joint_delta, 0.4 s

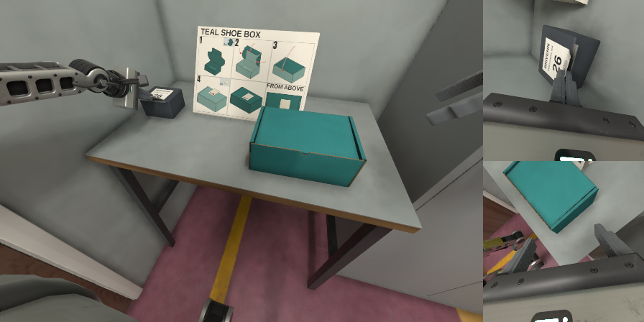R joints 82 54 -52 91 -78 90 -25, 505 -224 1056, 25 52 -82, 90 -44 0, 100. L joints 106 69 -123 75 -93 24 -74, 612 514 916, 79 6 -61, -61 -4 -79, 0. Torso joints 340. Base. Head 17 45. Camera 118 24 1215, 68 21 -71, 29 -96 0

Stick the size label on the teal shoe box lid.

R499501500502500499500500 L500500500500499500500500 B500500500
